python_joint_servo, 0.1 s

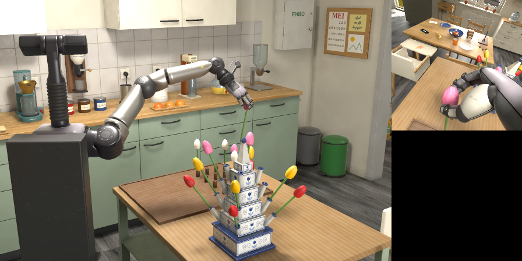R joints 128 20 -99 60 34 -67 87, 277 -687 419, 30 -45 -84, -92 -37 -13, 25, tips 13 18 105, 20 55 105, 6 56 105, -9 35 50. Torso joints 823. Base. Camera -1471 -444 833, 96 -2 -28, -2 -100 -1
arm.servo_j([2.237, 0.346, -1.721, 1.052, 0.590, -1.163, 1.513])
arm.gripper.move(0.025)
arm.move_thumb(0.013, 0.018, 0.105)
arm.move_index(0.020, 0.055, 0.105)
arm.move_middle(0.006, 0.056, 0.105)
arm.move_ring(-0.009, 0.035, 0.050)
torso.move(0.823)
base.move(0.000, 0.000, 0.000)

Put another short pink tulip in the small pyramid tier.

arm.servo_j([2.231, 0.341, -1.720, 1.049, 0.590, -1.168, 1.519])
arm.gripper.move(0.010)
arm.move_thumb(0.013, 0.025, 0.104)
arm.move_index(0.019, 0.052, 0.105)
arm.move_middle(0.006, 0.053, 0.104)
base.move(-0.046, -0.024, 0.002)
